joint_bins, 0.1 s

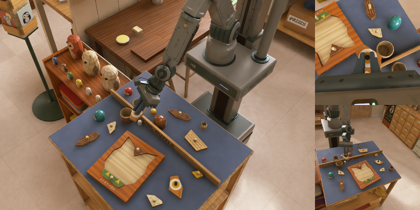R joints -13 28 -10 123 -105 10 -53, 592 -10 122, 53 -19 -82, -33 -94 1, 11. Torso joints 525. Camera 1076 624 1144, -43 -45 -78, -73 68 1

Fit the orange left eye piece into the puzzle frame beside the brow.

143 133 143 118 106 122 126 0 128
